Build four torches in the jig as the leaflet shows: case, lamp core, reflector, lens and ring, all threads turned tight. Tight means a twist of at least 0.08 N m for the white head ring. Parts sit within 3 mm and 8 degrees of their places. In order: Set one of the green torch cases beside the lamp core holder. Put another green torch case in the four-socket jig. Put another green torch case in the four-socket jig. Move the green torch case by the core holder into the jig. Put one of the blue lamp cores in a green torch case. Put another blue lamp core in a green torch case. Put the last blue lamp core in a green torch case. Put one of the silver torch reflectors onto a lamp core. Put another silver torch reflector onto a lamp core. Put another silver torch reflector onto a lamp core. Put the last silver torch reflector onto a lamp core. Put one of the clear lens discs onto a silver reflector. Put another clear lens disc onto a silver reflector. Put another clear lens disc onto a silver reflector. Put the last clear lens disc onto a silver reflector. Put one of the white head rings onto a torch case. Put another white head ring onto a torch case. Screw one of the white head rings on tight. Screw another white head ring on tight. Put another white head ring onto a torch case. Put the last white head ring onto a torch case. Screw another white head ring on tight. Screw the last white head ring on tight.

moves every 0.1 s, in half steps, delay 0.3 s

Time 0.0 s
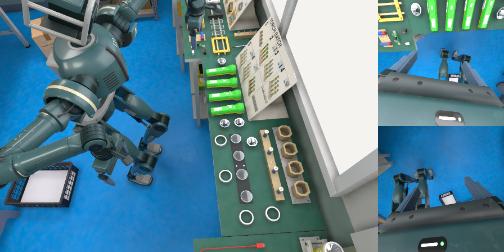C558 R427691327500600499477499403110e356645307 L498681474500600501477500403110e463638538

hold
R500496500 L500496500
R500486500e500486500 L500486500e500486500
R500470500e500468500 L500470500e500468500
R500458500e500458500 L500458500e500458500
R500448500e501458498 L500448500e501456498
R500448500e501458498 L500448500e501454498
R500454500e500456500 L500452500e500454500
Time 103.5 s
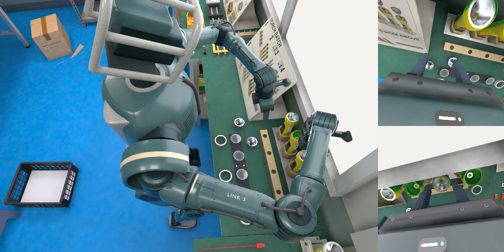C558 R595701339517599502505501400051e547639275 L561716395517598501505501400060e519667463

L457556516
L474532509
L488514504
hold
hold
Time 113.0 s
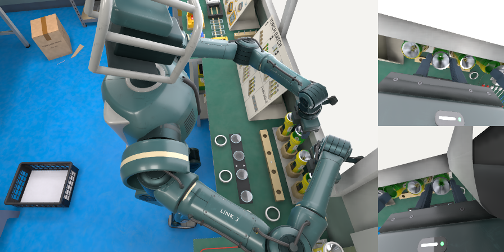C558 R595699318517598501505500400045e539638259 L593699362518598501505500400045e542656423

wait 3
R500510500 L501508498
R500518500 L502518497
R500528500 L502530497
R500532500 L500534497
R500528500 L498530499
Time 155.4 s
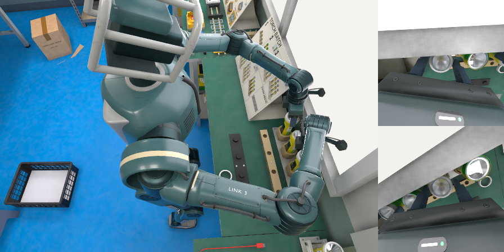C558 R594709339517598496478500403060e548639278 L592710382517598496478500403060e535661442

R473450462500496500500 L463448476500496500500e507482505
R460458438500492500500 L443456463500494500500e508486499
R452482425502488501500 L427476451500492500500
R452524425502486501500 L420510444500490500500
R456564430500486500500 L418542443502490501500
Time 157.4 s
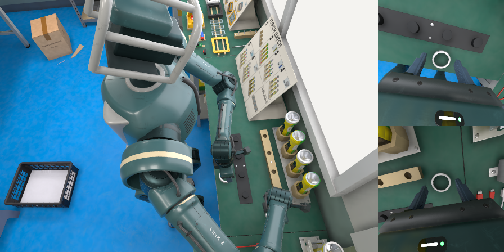C558 R566739297517598501505500400068e523648241 L524739337518598501504500400068e524689410

hold
hold
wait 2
R500510500 L500510500
R500522500 L499522502
R500532500 L499532502
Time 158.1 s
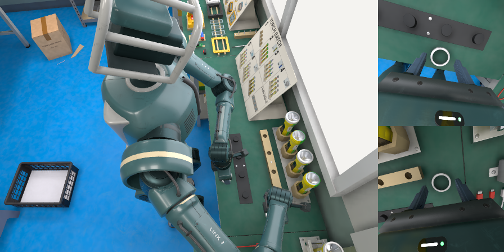C558 R566739297517598501505500400068e523648241 L524740337517598501505500400068e524689410

R499534502 L499534502
R499528502 L500528500
R500518500 L500518500
L500508500
R500502500
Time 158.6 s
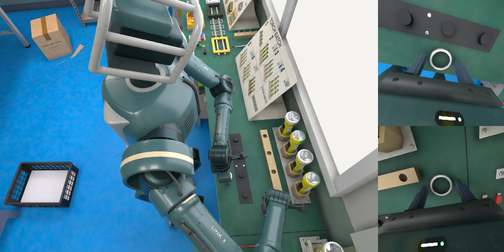C558 R566746297517598501505500400068e524651243 L524747337517598501505500400068e522691411

R500500500500500500481 L500500500500500500481
hold
hold
hold
hold
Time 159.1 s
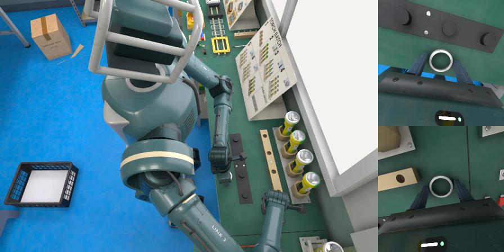C558 R566747297517598501505500400054e524652243 L524748337517598501505500400055e521691411

R500500500500500500494
L500500500500500500493
L500500500500500500504
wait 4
R502486501 L500488500
R503470502 L503474502
R506442509501494498500 L520456507501496498500
R512420518502488497500 L541444514502492497500e526472508
R523402530502482494500 L564438523502488497500e533464516
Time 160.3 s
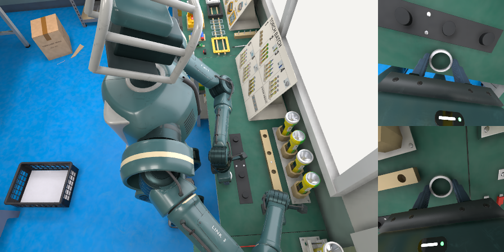C558 R567744297517598501505500400054e524651243 L524745337517598501505500400054e522691411

R530392538502478494500 L583436531502484497500
R532388542502476494500 L594436534501482496500
R533392543502476494500 L597438536502482494500
R545408544501476491500e525462520 L597438536502482494500
R563430542501476491500e531468532 L597438536502482494500
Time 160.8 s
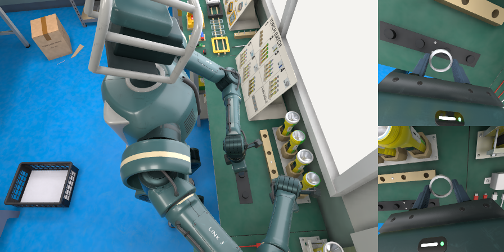C558 R573718305522597506522501402054e524640241 L542729343520598504517501401054e529682415

R581460542503476492500e539484542 L597436536502484494500
R586484538503480492500 L597436536502484494500
R565498526502486494500 L597440536502482494500e525450506
R539500515502492497500 L597446536502482494500
R517500507501496498500 L592460533502484494500
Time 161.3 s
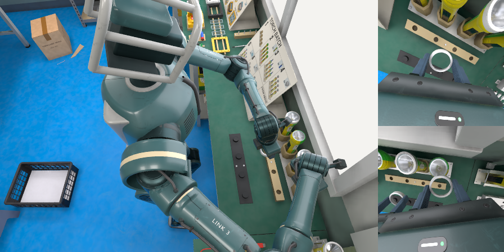C558 R590702316527596513543500409054e533634250 L568712353524597509532501405054e536671419

L583476529502486494500
L560488522501490496500
L536496515501494496500
L515500506
hold
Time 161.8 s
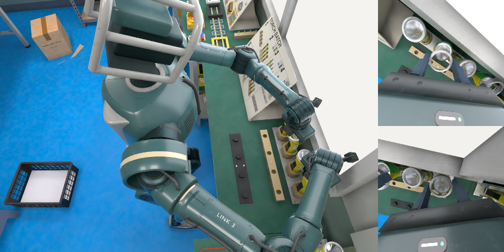C558 R595702318527595515546500411054e535634253 L591702361527595514546501411054e541662418

hold
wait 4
R500508497 L500508497
R498514496 L498516496499500502500
R498516496 L498518496
R500512500 L498514499
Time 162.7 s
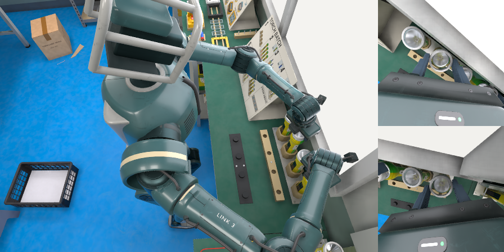C558 R595702318527595515546500411054e535635253 L593702362528595515546500411054e541662418

R502508501 L502508501
R503504502499500502500 L505504503499502502500
R503504502495500507500 L504502501497502508500
R503504502492500511500 L502504501494500513500
R502506501491500516500 L500506500492500514500
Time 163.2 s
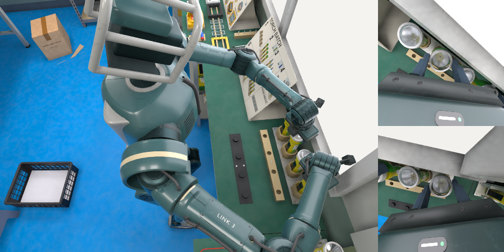C558 R595705318527595515546500411054e535636253 L593706361527595514546500411054e540663418

R500508500491500516500 L502508501491500516500
R498512499493500510500 L500510500495500511500
R500516497496508502500 L498514499498508506500
R501516496497548500500 L500510497500546500500
R499514494499590502500 L501504498500590500500e502490536
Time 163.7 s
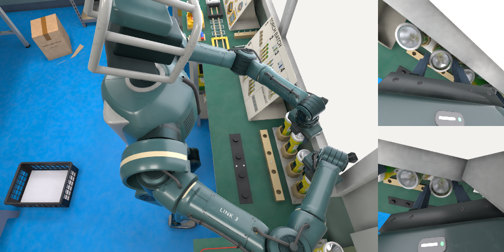C558 R595706318516598509546501411054e539636259 L593707361516598508546500411054e540663417

R500514497497610500500 L502504501499612502500
R501504498498608499500 L502502501499606502500
R500500500500568500500 L498502499498566499500
L500502497501526498500
R500500500500504500500 L501502498500504500500
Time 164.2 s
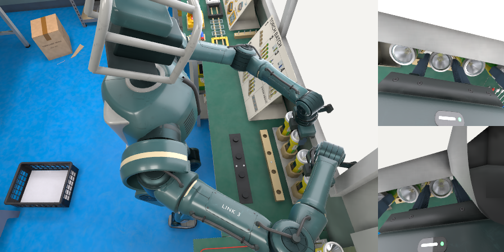C558 R595708318517598497483500401054e542636263 L593708361516599497482500402054e540661424

hold
hold
hold
R500500500500452500510e493492485 L500502500500452500510
R499500502500404500506 L499502502500406500506
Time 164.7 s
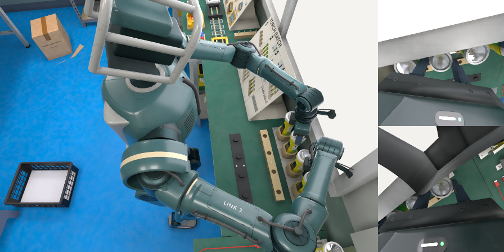C558 R595708318516598493463500407054e542636264 L593709361516599494463500407054e540661424

R500500500502386501500 L500500500501386498500
R502500501502394501500 L500500500501392498500
R502500501501434498500 L500500500500432500500e503498475
R500502500500482500493 L499500502500484500492
R500500500500542500500 L500498500500544500500
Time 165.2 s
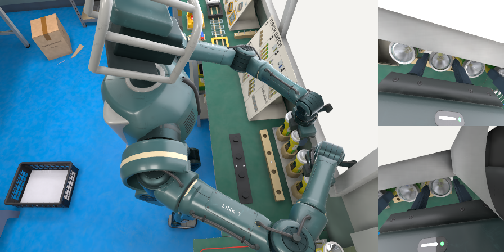C558 R595708318516599506536500407060e540636259 L593709361516599506536500407060e540663418

R501500498500590500500 L501500498500590500500
R501500498498612499500 L501500498500612500500
R501500498498608499497e517492529 L500500500497608500500
R501500498500568500500 L500500500497568500500
R498500499500518500505 L501500498500518500505
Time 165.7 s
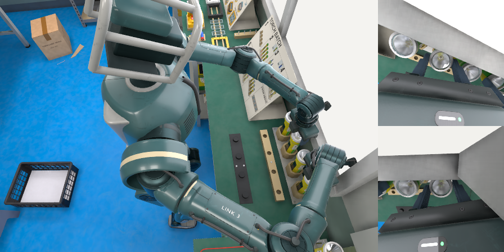C558 R595708318517598501504500400054e541636261 L593709361517599501503501400054e540662422

R500500500500456500500 L500500497503456500500
R500500500500408500500 L500500500502408501500e502502477
R499500502502388501500 L499500502500388500500
R499500502500394500500 L499500502501394498500
R500502500500434500500 L498502499501432498500
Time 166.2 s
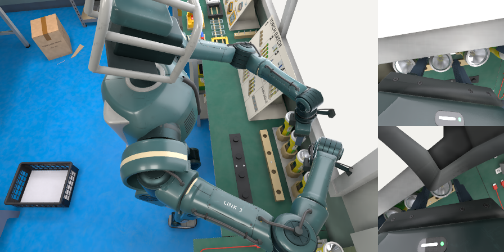C558 R596708318517598497486500401059e541635261 L593709361517599498486500401059e540662422

R500502500500482500493 L500500500500482500493
R502500501500542500500 L502500501500544500500
R500500500500590500500 L502500501500592500500
R500500500500612500500e516490523 L501500498497612500500
R501500498500608500500 L501500498497606500500
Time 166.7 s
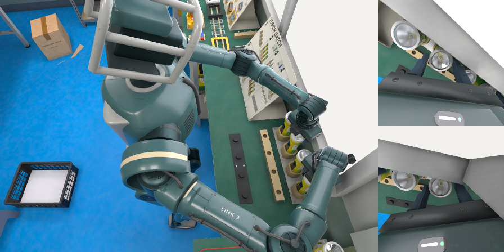C558 R595708318516598507541500409055e540636259 L593709361515599507541500409054e540663418

R501500498500568500497 L501500498498568499500
R500500500500518500510 L500500497500518500506
R500500500500456500505 L498500499502456501500e502496490
R500500500500410500500 L499500502502410501500
R499500502501390498500 L500500503501388498500
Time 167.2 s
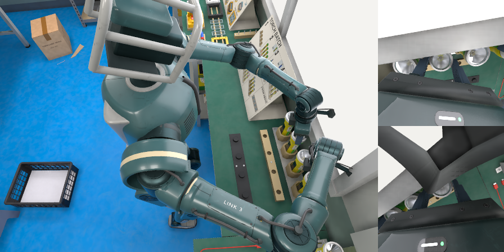C558 R595708318516599494465500406057e542635264 L593709361516599494465500406058e540662424

R500500503501392498500 L500500500501392498500
R500500500500432500500 L500500500500432500500
R500500500500484500493 L500500500500484500492
R500500500500544500500 L502500501500544500500
R500500500499590502500 L500500500500590500500e501490537
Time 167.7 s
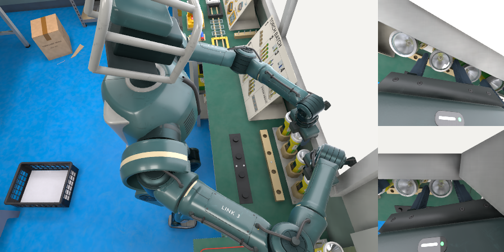C558 R596708318516598507542500409060e539636259 L593709361515599508542500409060e540663417

R501500498499610502500 L500500500498612499500
R501500498500606500497e514492525 L500500500497608500500
R501500498501568498500 L501500498499568502500
R500500500500518500505 L501500498500516500506
R500500500500456500500 L500500497500456500500
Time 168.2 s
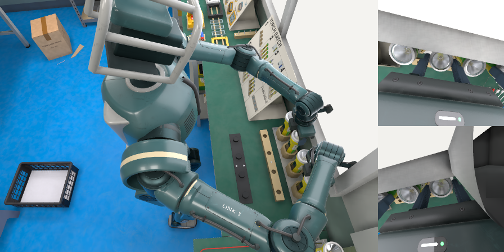C558 R595708318516599496474500403055e542636263 L593709361516599495473500404054e540662424

R499500502500410500500 L500500500500410500500
R499500502500390500500 L499500502502388501500
R500500500501392498500 L499500502503392500500e502504462
R500502500501432498500 L499500502501432498500
R500502500500482500493 L500500500500484500492
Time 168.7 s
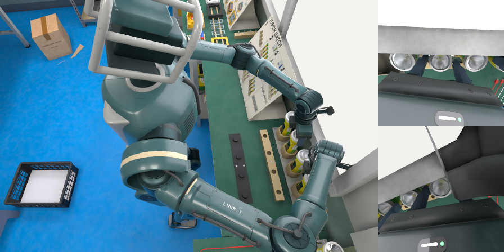C558 R595708318517599503517500402060e540636260 L593709361516599503518500402060e540663420

R502500501499544502500 L500500500500544500500
R500500500499590502500 L502500501500590500500
R500500500500612500497e514490525 L502500501498612499500
R501500498500608500500 L501500498498608499500
R501500498500568500500 L501500498500568500497
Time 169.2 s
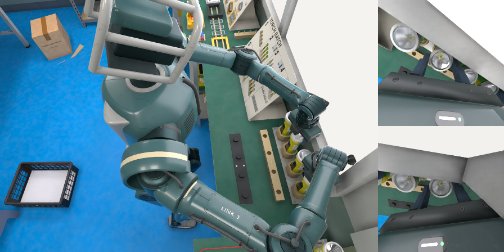C558 R596708318517599504524500403054e540636260 L593709361516599505524501403055e540663420

hold
R500500500501504498500 L498500499500504500500
hold
L500500500
hold
